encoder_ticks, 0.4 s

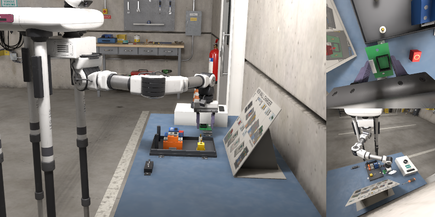R joints 25 91 -93 95 -89 86 -33, 739 208 66, 0 1 -100, -98 -22 0, 55. Torso joints 641. Base. Camera 1007 -1516 584, -26 94 -24, 96 27 1
2331,3087,991,3125,1037,3032,1674,55,641,0,0,2048

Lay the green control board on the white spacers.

2478,3095,999,3194,1050,3039,1595,50,640,0,0,2048
